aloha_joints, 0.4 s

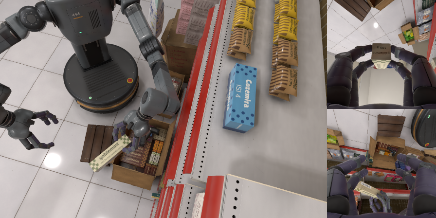R joints 44 78 -21 113 103 -95 -118, 584 -376 814, 17 34 -92, -88 48 2, 79, tips 22 -49 176, 22 49 175, -22 50 175, -22 -49 176. L joints 72 1 -27 49 -122 94 41, 776 -109 821, 10 -56 -82, 98 19 -1, 39, tips 22 28 176, 22 -30 176, -22 -30 176, -22 29 175. Torso joints 328. Camera 1028 -144 1715, -31 27 -91, 50 86 8
[1.250, 0.009, -0.477, 0.854, -2.134, 1.649, 0.708, 0.26, 0.022, 0.028, 0.176, 0.022, -0.030, 0.176, -0.022, -0.030, 0.176, -0.022, 0.029, 0.175, 0.760, 1.366, -0.374, 1.974, 1.803, -1.658, -2.063, 0.52, 0.022, -0.049, 0.176, 0.022, 0.049, 0.175, -0.022, 0.050, 0.175, -0.022, -0.049, 0.176, 0.328]

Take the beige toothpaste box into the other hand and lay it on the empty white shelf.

[1.334, -0.011, -0.521, 0.819, -2.249, 1.585, 1.008, 0.16, 0.022, 0.015, 0.172, 0.022, -0.012, 0.170, -0.022, -0.012, 0.170, -0.022, 0.013, 0.170, 0.753, 1.382, -0.370, 1.972, 1.813, -1.655, -2.071, 0.53, 0.022, -0.049, 0.176, 0.022, 0.050, 0.175, -0.022, 0.050, 0.175, -0.022, -0.050, 0.176, 0.328]
